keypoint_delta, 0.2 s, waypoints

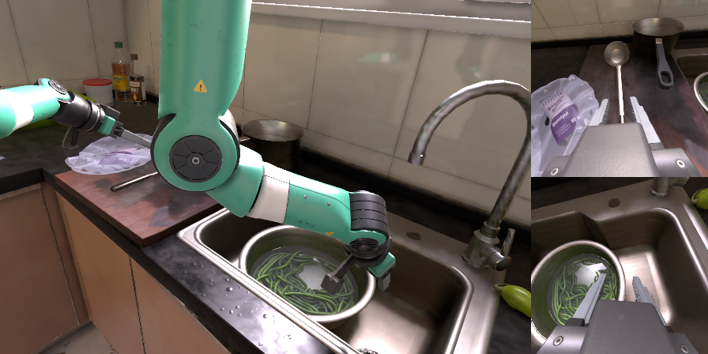R 235 437 467, 37 81 46, 59 18 -79, 48. L -300 330 791, 47 59 66, 81 0 -58, 38. Base. Camera 620, 3 46 89, 100 -7 0

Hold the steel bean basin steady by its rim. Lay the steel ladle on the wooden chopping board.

R493492500514490506510493504 L497483495499502498499502498 B500500500
